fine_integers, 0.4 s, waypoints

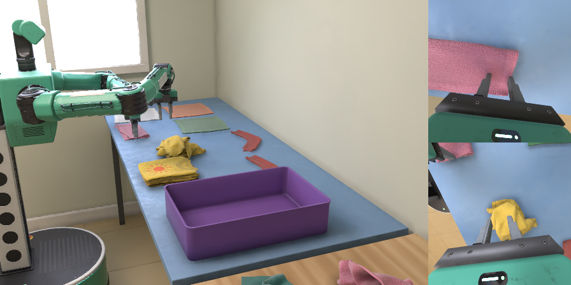R 614 -125 154, 0 0 -100, 100 -1 0, 35. L 499 75 25, 0 1 -100, 0 -100 -1, 38. Base. Camera 187 -2062 740, 30 89 -34, 94 -33 -2
61365,-12502,15382,22287,22097,16,3507,49907,7502,2503,-31362,-44,59,3754,0,0,0

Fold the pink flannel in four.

61359,-12594,15470,22276,22072,48,3507,49907,7502,2103,-31361,-44,54,3754,-41,-33,-3
